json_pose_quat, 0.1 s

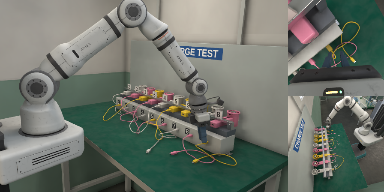R 557 -370 71, 14 -13 -98, -68 -73 0, 26. Base. Camera -308 -822 472, 72 66 -23, 68 -73 2
{"arm": {"position": [0.557, -0.370, 0.071], "rotation": [0.037, 0.926, -0.365, 0.091], "gripper": 0.026}, "base": [0.000, 0.000, 0.000]}

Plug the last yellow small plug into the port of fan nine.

{"arm": {"position": [0.546, -0.373, 0.070], "rotation": [0.045, 0.864, -0.494, 0.086]}}
